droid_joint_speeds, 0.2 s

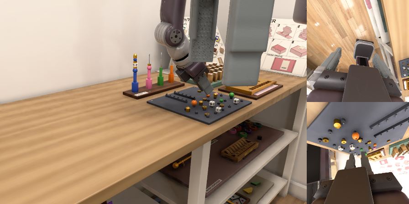R joints 14 68 16 91 -33 45 4, 283 -333 65, -61 -24 -75, 26 -96 10, 21. L joints 1 25 27 90 0 38 -1, 470 198 254, 0 0 -100, 0 -100 0, 94. Torso joints 843. Base. Camera 576 457 303, -15 -93 -33, -99 15 3

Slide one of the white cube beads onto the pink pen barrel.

[-0.41, 0.08, 0.11, 0.07, -0.22, 0.04, -0.01, 0.78, 0.00, 0.00, 0.00, 0.00, 0.00, 0.00, 0.00, 0.00, 0.000, 0.000, 0.000, 0.00]
